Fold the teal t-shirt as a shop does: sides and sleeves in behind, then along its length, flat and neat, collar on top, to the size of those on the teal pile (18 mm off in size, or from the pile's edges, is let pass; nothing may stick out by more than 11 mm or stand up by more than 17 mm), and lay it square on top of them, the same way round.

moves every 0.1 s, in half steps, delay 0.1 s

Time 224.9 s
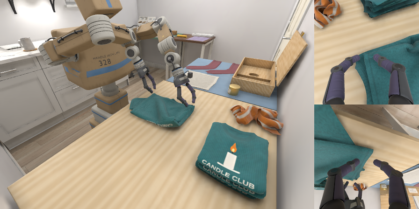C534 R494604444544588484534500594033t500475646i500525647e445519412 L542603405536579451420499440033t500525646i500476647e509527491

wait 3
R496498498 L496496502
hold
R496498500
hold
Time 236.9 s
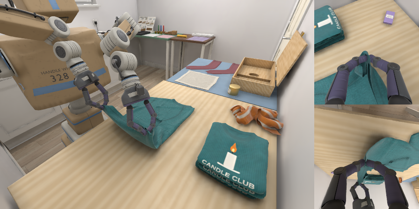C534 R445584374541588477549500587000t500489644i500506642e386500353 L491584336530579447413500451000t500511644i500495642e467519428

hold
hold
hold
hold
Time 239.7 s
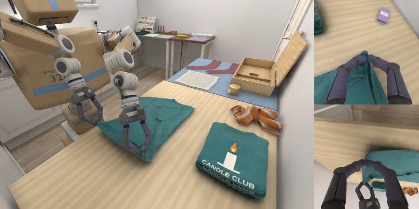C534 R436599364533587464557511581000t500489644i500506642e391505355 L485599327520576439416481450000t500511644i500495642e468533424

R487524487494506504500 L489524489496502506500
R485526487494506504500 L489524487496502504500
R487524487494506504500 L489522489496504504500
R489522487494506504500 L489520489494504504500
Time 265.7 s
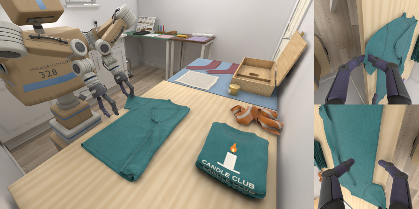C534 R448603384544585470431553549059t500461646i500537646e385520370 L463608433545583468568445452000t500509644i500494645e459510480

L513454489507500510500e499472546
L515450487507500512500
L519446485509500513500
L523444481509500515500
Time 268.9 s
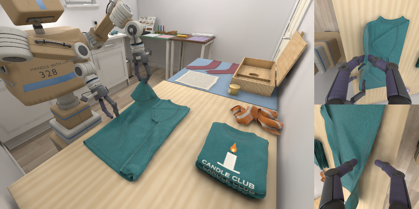C534 R450606383547581466434558547049t500467646i500532646e387524372 L484579418512599491581485443000t500509644i500494645e452503475

R517502491493500490500i500501500e506522500
R521498487493500490500e504522496
R525496483493500490500
R527496480493500490500
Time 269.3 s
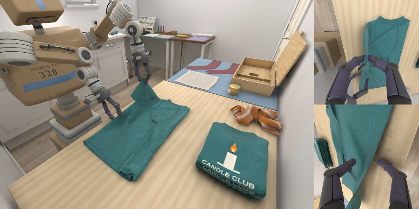C534 R455606381553576462438565544052t500466646i500534646e389528372 L484579418512599491581485443000t500509644i500494645e452503475

R523496479493500490500
R517496481
R507496480498500496500
R495498480
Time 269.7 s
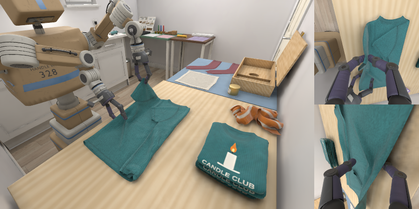C534 R460606377557571459442570541052t500466646i500534646e389529372 L484579418512599491581485443000t500509644i500494645e452503475

R483498477
R475498476
R471496474
R471496476
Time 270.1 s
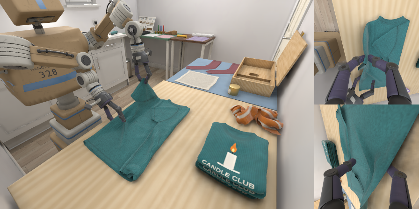C534 R457606372557571459442571541052t500466646i500534646e387528366 L484579418512599491581485443000t500509644i500494645e452503475

R473498476
R475498476
R473498476
R471496476
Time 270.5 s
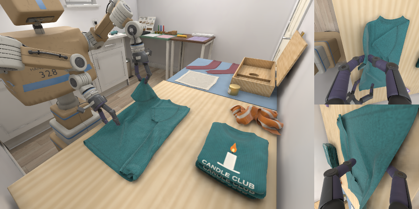C534 R452606367557571459442571541052t500466646i500534646e384527360 L484579418512599491581485443000t500509644i500494645e452503475

R473496474
R473496474
R475498476
R475498476
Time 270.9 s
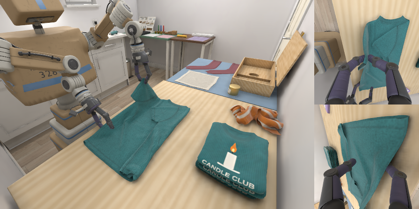C534 R447606362557571459442571541052t500466646i500534646e381526355 L484579418512599491581485443000t500509644i500494645e452503475

R475498476
R475498476
R477496477
R479496477e483494479
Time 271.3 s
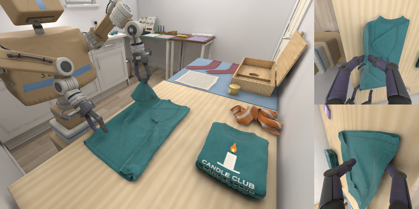C534 R442606357557571459442571541052t500466646i500534646e378526349 L484579418512599491581485443000t500509644i500494645e452503475

R479498479e485496481
R481498483e485498481
R485496485
R491498489
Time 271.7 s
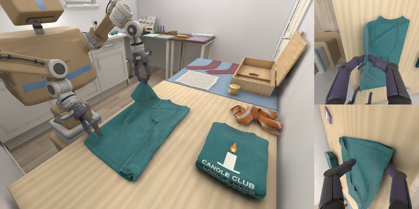C534 R439606352557571459442571541052t500466646i500534646e375524346 L484579418512599491581485443000t500509644i500494645e452503475

R494498494
hold
R496496502
hold
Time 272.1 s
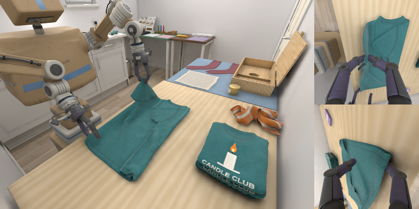C534 R438606351557571459442570541052t500466646i500534646e374524345 L484579418512599491581485443000t500509644i500494645e452503475

hold
hold
R498500502500500502500t500501500i500499500
R496502502502500504500t500506499i500491499
R496502504504500504500t500505500i500496500
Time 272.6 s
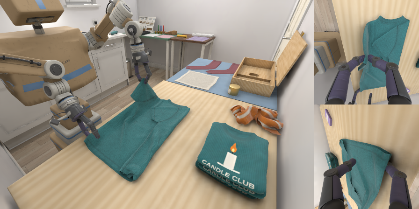C534 R438606351557572459442570541051t500466646i500533646e374524345 L484579418512599491581485443000t500509644i500494645e452503475

R496502502504500504500t500508499i500489498
R496502502504500504500t500503500i500498500
R496500504504500506500t500506499i500490498
R496500504504500506500t500502500i500500501
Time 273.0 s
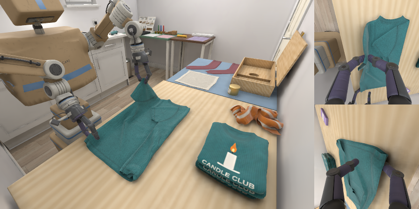C534 R437608351554575461439567543035t500473645i500525645e373524344 L484579418512599491581485443000t500509644i500494645e452503475

R496500504504500504500t500506499i500491499
R496500502504500504500t500501501i500500502
R494500502504500506500t500505499i500492498
R494500502504500506500t500502501i500500501
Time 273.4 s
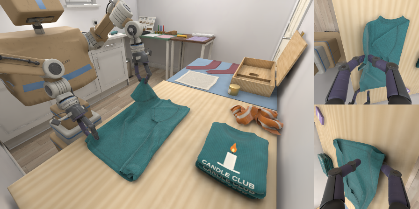C534 R437608352551578463437563545025t500478645i500520646e373524343 L484579418512599491581485443000t500509644i500494645e452503475

R496500504504498504500t500505499i500492498
R496500504504498504500t500502501i500500501
R496500504504500504500t500505499i500492498
R496500504504500506500t500502501i500500502
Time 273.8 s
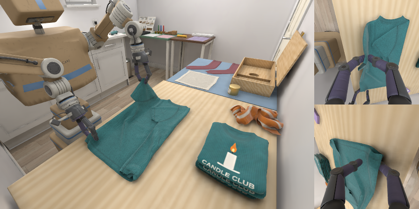C534 R436609352548581466434559546016t500482645i500515645e372524343 L484579418512599491581485443000t500509644i500494645e452503475

R496500504504500506500t500505498i500492497
R494500504506500504500t500502501i500500502
R494500504504500504500t500505498i500492497
R494500502504500506500t500501501i500500502
